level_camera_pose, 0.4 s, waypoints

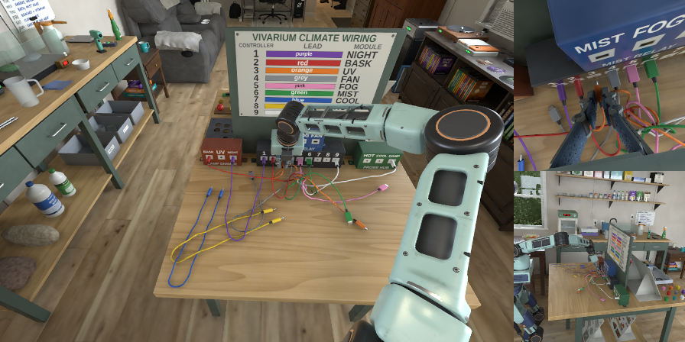R 95 606 662, 1 92 39, 100 0 -4, 12. Base. Camera 669, 0 70 72, 100 0 0
R524651416501592539600500496012 B500500500

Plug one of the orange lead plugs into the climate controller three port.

R523651418501588547600501496000 B499500500
